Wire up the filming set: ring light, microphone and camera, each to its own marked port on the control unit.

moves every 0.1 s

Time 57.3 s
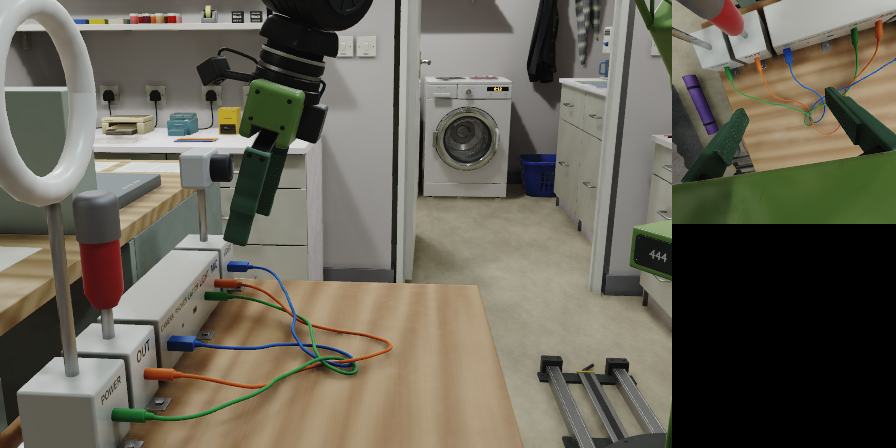C515 R478548425471596503510500600104e581435482

done
